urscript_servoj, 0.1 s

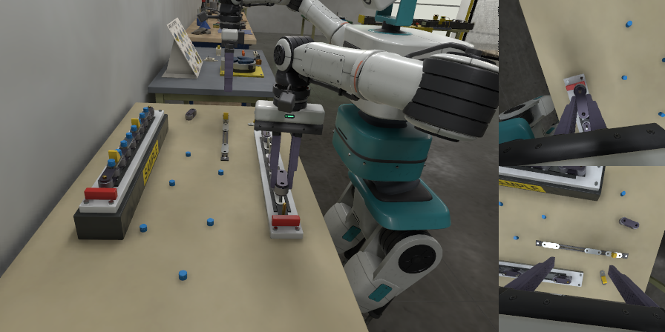R joints 133 48 -121 100 -63 88 -137, 450 -268 187, 0 0 -100, 0 -100 0, 128. L joints 117 61 -106 131 -75 88 -29, 335 236 110, 0 2 -100, 99 -11 0, 22. Torso joints 340. Base. Camera 454 874 479, -7 -88 -46, -100 5 5
servoj([2.3152, 0.8409, -2.1203, 1.7383, -1.1013, 1.5411, -2.3863]) # right
rq_move(0) # right
servoj([2.0499, 1.0579, -1.8565, 2.2790, -1.3160, 1.5413, -0.4982]) # left
rq_move(212) # left
set_torso([0.340])
set_base([0.000, 0.000, 0.0000])

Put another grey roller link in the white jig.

servoj([2.3152, 0.8409, -2.1198, 1.7381, -1.1003, 1.5412, -2.3863]) # right
servoj([2.0337, 0.9773, -1.8684, 2.3218, -1.3224, 1.4741, -0.2882]) # left
rq_move(235) # left
set_base([0.000, 0.000, -0.0003])
